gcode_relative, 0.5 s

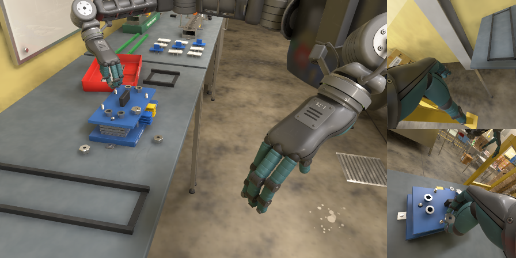R 535 -435 112, 0 0 -100, -19 98 0, 22, tips 15 28 124, 24 66 125, 6 64 125, -10 43 55. L 496 235 229, 0 0 -100, -100 0 0, 96, tips 15 12 123, 21 -106 124, 4 -106 125, -12 -107 122. Base. Camera 792 433 533, -46 -69 -56, -85 53 5

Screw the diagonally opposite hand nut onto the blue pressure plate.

T1 G91 G1 X-5.2 Y0.0 Z-11.9 A0.0 B0.0 C0.0 S7.0
